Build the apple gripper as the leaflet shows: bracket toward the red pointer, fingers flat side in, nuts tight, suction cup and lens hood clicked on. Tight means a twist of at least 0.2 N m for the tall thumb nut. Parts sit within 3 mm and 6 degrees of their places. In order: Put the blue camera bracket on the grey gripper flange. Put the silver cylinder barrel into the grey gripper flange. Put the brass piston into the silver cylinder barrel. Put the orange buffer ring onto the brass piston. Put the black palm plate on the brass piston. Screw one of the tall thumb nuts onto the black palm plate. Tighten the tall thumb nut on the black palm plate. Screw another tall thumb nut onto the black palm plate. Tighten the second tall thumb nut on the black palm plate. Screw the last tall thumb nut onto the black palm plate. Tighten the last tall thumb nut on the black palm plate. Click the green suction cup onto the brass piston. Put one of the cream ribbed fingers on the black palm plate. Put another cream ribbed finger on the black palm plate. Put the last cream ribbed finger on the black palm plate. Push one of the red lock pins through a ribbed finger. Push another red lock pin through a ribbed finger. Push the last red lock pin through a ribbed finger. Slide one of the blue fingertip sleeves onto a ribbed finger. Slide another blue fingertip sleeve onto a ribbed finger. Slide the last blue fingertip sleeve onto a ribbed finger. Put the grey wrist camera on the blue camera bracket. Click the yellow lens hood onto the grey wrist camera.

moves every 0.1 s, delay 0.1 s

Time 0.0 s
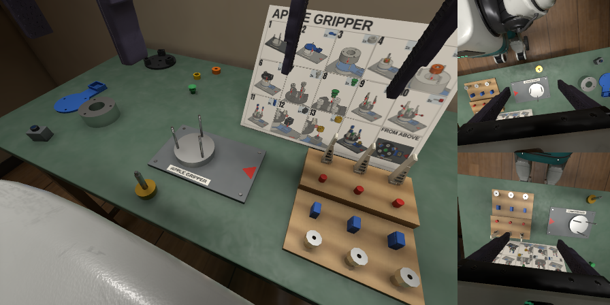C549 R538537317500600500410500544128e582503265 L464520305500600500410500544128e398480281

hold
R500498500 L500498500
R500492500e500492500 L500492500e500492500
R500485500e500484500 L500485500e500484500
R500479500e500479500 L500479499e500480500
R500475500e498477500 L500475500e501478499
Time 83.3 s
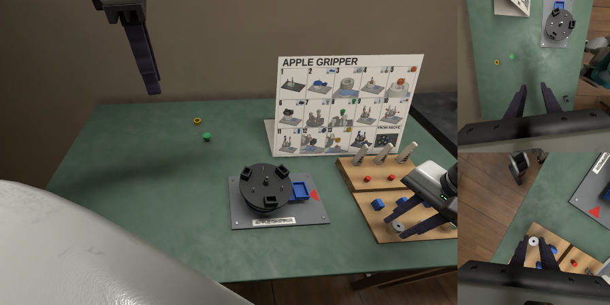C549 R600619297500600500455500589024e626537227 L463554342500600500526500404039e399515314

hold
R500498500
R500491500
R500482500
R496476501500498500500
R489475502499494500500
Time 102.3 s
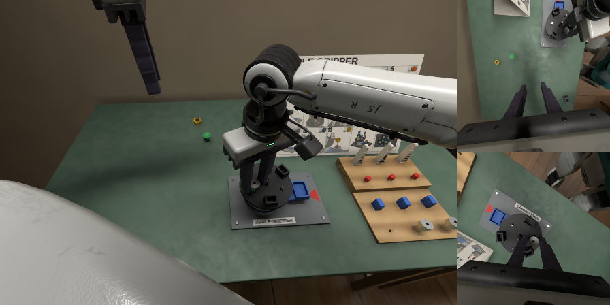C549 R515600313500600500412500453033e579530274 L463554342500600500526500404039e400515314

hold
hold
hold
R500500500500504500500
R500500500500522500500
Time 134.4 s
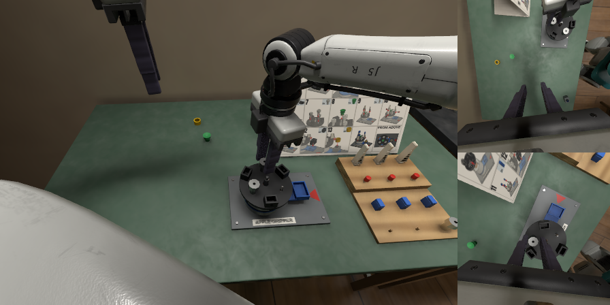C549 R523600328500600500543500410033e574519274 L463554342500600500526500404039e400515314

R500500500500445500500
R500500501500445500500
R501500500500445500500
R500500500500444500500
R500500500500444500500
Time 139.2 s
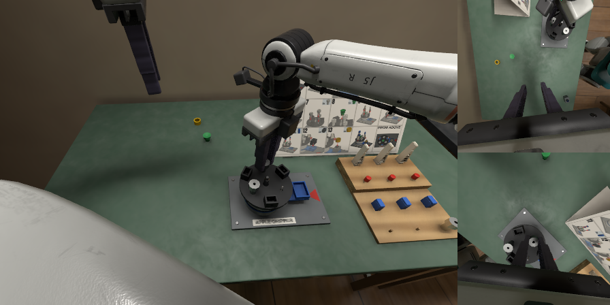C549 R523600328500600500582500558023e575525275 L463554342500600500526500404039e400515313

R501500498500552500500
R501500498500551500500
R501500498500551500500e498492500
R501500498500552500500
R501500498500552500500
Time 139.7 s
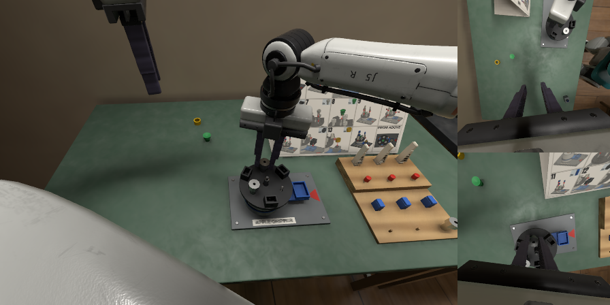C549 R523600328500600500593500465023e575523275 L463554342500600500526500404039e400515313

R500500498500552500500
R500500499500552500500
R500500499500551500500
R500500499500551500500
R500500499500552500500
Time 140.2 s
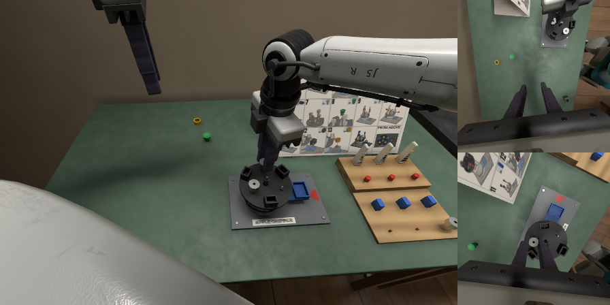C549 R523600328500600500522500402023e574520274 L463554342500600500526500404039e400515313

R500500499500551500500
R500500499500547500500
R500500499500530500500
hold
hold
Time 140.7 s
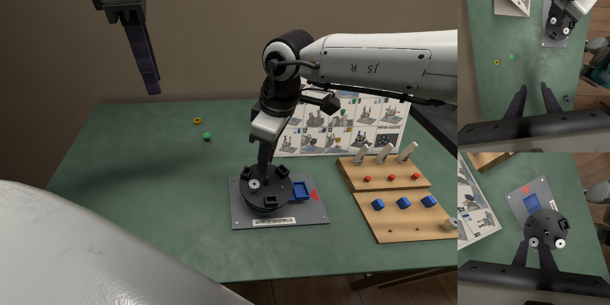C549 R523601328500600500449500414023e572517274 L463554342500600500526500404039e400515313

hold
R500500500500500500515
R500500500500500500510
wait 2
R500500500500487500500
R500500500500464500500
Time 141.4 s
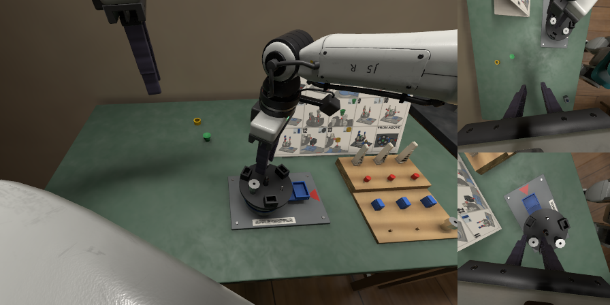C549 R523601328500600500449500414033e572517274 L463554342500600500526500404039e399515313

R500500500500449500500
R500500500500446500500
R500500500500445500500
R500500500500445500500
R500500500500445500500
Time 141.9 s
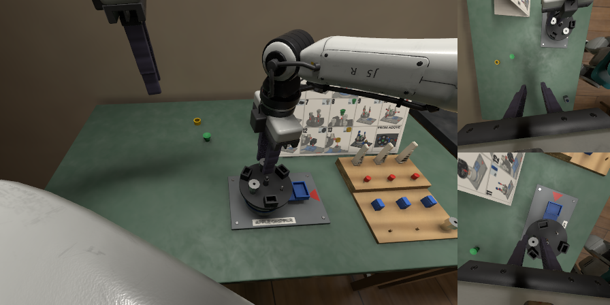C549 R523601328500600500534500406033e574520274 L463554342500600500526500404039e399515314

R500500501500445500500
R500500500500445500500
R500501500500445500500
R500500500500445500500
R500500500500445500500
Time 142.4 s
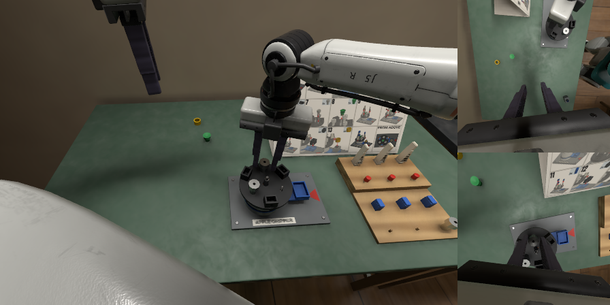C549 R523601328500600500599500483033e575524275 L463554342500600500526500404039e400515314

R500500500500445500500
R500500500500445500500
R500500500500445500500
R500500500500445500500
R500500500499445500500
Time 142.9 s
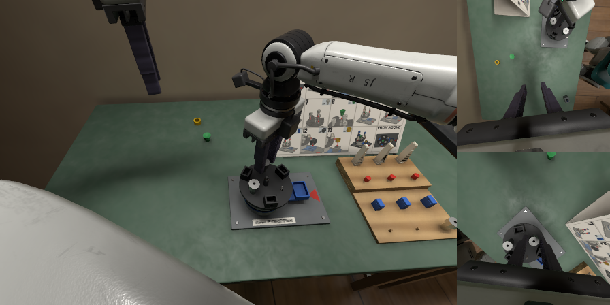C549 R523601328500600500563500577033e575526275 L463554342500600500526500404039e399515314

R500500500499445500500
R500500500500444500500
R500500500500444500500
R500500500500445500500
R500500500500445500500
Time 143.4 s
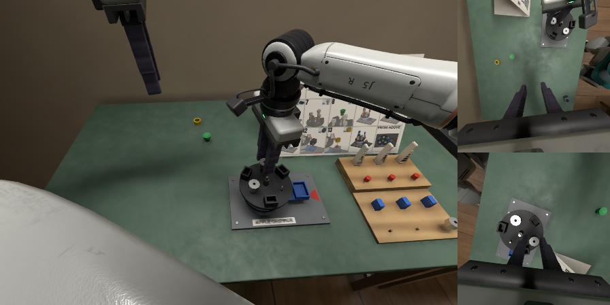C549 R523600328500600500463500593033e576528275 L463554342500600500526500404039e399515314

R500500500500445500500
R500500500499445500500
R500500500499445500500
R500500500500445500500
R500500500500458500500
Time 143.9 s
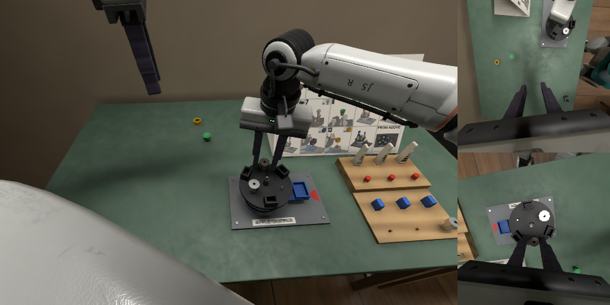C549 R523600328500600499401500514033e576530275 L463554342500600500526500404039e399515314

R500500500500480500500
hold
hold
R500500500500500500467
hold
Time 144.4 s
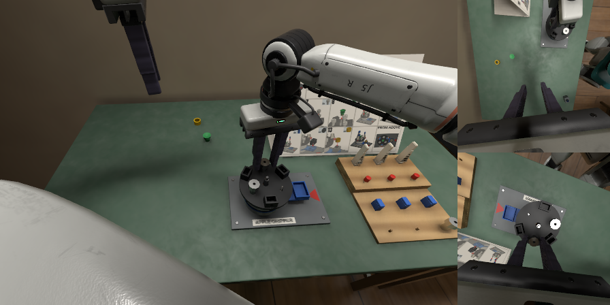C549 R523600328500600500403500475033e576531275 L463554342500600500526500404039e400515314

hold
hold
hold
hold
R501500500500504500500
R501501500500522500500
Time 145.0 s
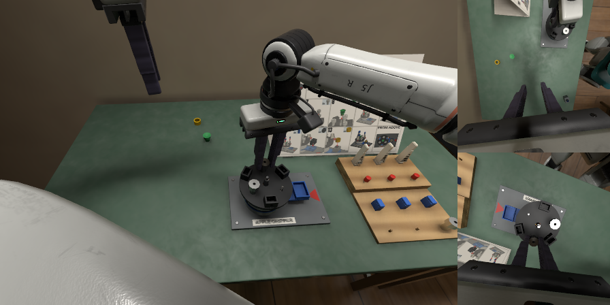C549 R523600328500600500403500475023e576531275 L463554342500600500526500404039e400515314

R501501500500541500500e500496500
R501501500500550500500
R501501500500552500500
R501501500500551499500
R501501500500551499500
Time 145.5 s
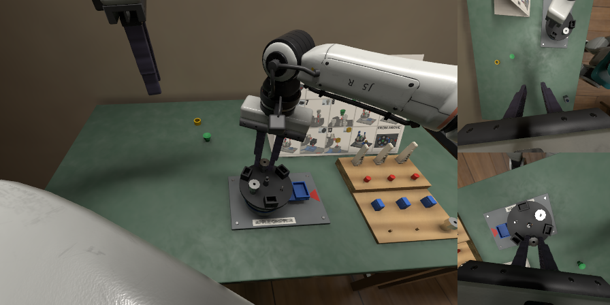C549 R523601328500600500411500545023e576529275 L463554342500600500526500404039e400515314

R501501500500552500500
R501501500500552499500
R501501500500551499500
R502501499500551500500
R502501499500551500500
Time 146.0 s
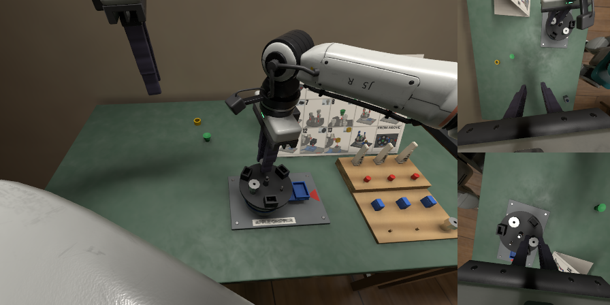C549 R523601328500600500488500599023e576528275 L463554342500600500526500404039e400515314

R502501499500551500500e499493500
R501501499500551500500
R501501499499551500500
R501501499499552500500
R501501499499552500500
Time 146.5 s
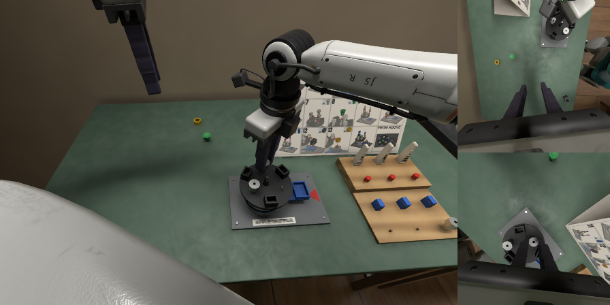C549 R523600329500600500576500565023e575525275 L463554342500600500526500404039e400515313

R501501499499551500500
R501501498499551500500
R501501498499551500500
R501501498499551500500
R501501498499551500500
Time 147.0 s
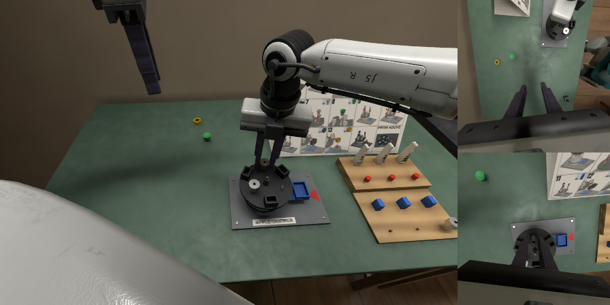C549 R523601328500600500596500473023e575523275 L463554342500600500526500404039e400515313

R500501499499551500500
R500501499500551500500
R500501499500552500500
R500501499500552500500
R500501499500551500500
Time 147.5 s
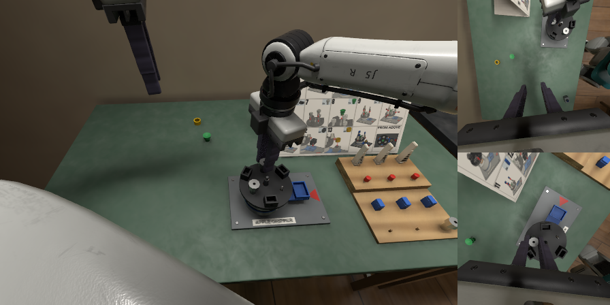C549 R523601328500600500540500408023e574520275 L463554342500600500526500404039e400515314

R500501499500551500500
R500501499500547500500
R500501499500529500500
R500501500500510500500
hold
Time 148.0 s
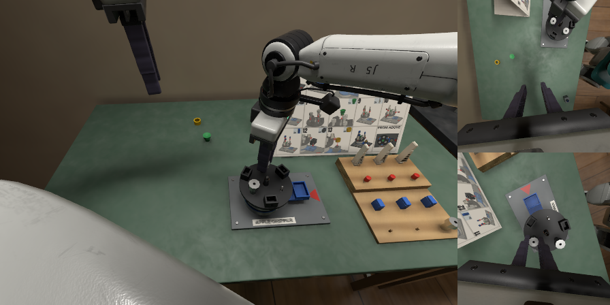C549 R523601328500600500452500412023e572517274 L463554342500600500526500404039e400515313

hold
R500501500500500500515
R500501500500500500510
hold
hold
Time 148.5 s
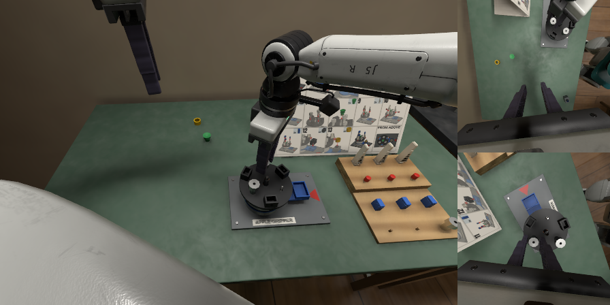C549 R523601328500600500448500415038e572517274 L463554342500600500526500404039e400515314

R500500500500487500500
R500500500500464500500
R500500500500449500500
R500500500500446500500
R500499500500445500500
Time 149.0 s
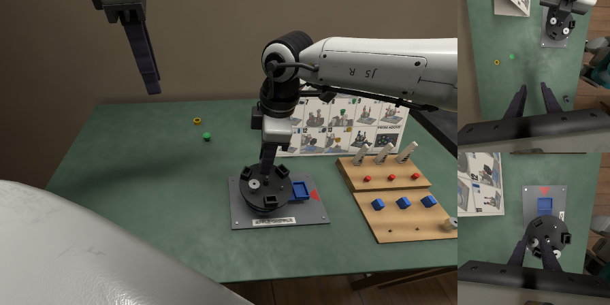C549 R523601328500600500502500400033e573519274 L463554342500600500526500404039e399515313

R500500500500445500500
R500500501500445500500
R500500500500445500500
R500500500500445500500
R500500500500445500500
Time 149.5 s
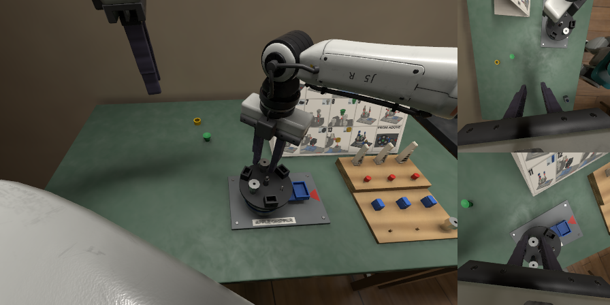C549 R523601328501600500588500453033e574523275 L463554342500600500526500404039e400515313

R500500500500445500500
R500500500500445500500
R500500500500445500500
R500500500500445500500
R500500500500445500500
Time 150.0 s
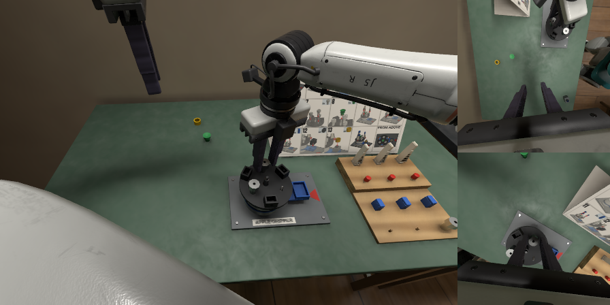C549 R523601328500600500585499553033e575526275 L463554342500600500526500404039e399515314

R500500500500445500500
R500501500499444500500
R500501500499444500500
R499500500500445500500e500501500
R500500500500445500500
